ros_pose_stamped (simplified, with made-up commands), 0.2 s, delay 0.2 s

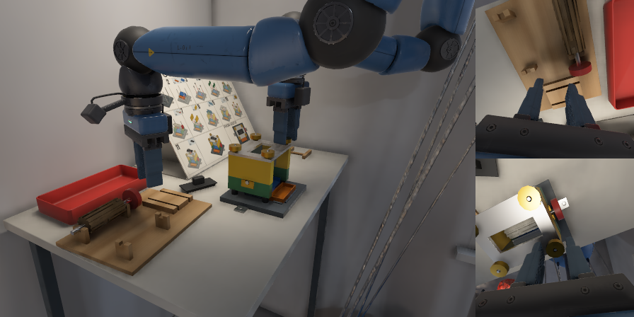R 354 -33 133, 0 0 -100, -24 -97 0, 35. L 528 226 94, 0 -1 -100, 90 -44 0, 36. Base. Camera 129 626 326, 44 -83 -34, -88 -47 2
right_pose: {position: {x: 0.3537, y: -0.0331, z: 0.1331}, orientation: {x: 0.993, y: -0.121, z: -0.001, w: 0.002}}
right_gripper: {position: 0.0352}
left_pose: {position: {x: 0.5277, y: 0.2260, z: 0.0937}, orientation: {x: 0.850, y: 0.527, z: -0.002, w: 0.002}}
left_gripper: {position: 0.0363}
base: {forward: 0.0000, left: 0.0000, turn_left: 0.000}

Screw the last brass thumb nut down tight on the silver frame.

right_pose: {position: {x: 0.3538, y: -0.0337, z: 0.1327}, orientation: {x: 1.000, y: 0.017, z: -0.001, w: 0.002}}
right_gripper: {position: 0.0292}
left_pose: {position: {x: 0.5275, y: 0.2259, z: 0.0940}, orientation: {x: 0.850, y: 0.527, z: -0.002, w: 0.002}}
base: {forward: 0.0001, left: -0.0001, turn_left: 0.000}
